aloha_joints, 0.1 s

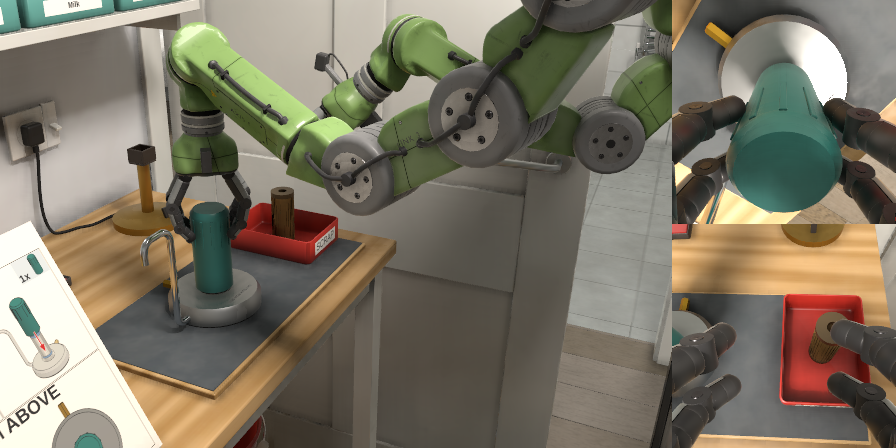R joints -18 -39 65 93 17 -90 129, 531 -99 225, 71 5 -71, 7 -100 0, 56, tips 18 -36 147, 18 36 147, -18 36 146, -18 -37 146. L joints -12 30 15 69 118 150 168, 592 87 146, 0 0 -100, -79 -61 0, 45, tips 19 30 146, 18 -31 147, -18 -30 146, -18 30 146. Torso joints 842. Base. Camera 0 884 592, 40 -82 -41, -90 -44 1
[-0.212, 0.515, 0.265, 1.208, 2.062, 2.620, 2.931, 0.36, 0.019, 0.030, 0.146, 0.018, -0.031, 0.147, -0.018, -0.030, 0.146, -0.018, 0.030, 0.146, -0.311, -0.673, 1.136, 1.629, 0.290, -1.578, 2.256, 0.44, 0.018, -0.036, 0.147, 0.018, 0.036, 0.147, -0.018, 0.036, 0.146, -0.018, -0.037, 0.146, 0.842, 0.000, 0.000, 0.000]

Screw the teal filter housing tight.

[-0.212, 0.515, 0.265, 1.208, 2.062, 2.620, 2.930, 0.20, 0.019, 0.007, 0.138, 0.018, 0.002, 0.134, -0.018, 0.003, 0.134, -0.018, -0.003, 0.134, -0.311, -0.674, 1.136, 1.630, 0.290, -1.577, 2.256, 0.45, 0.018, -0.036, 0.147, 0.018, 0.036, 0.147, -0.018, 0.036, 0.146, -0.018, -0.038, 0.146, 0.842, 0.000, 0.000, 0.000]
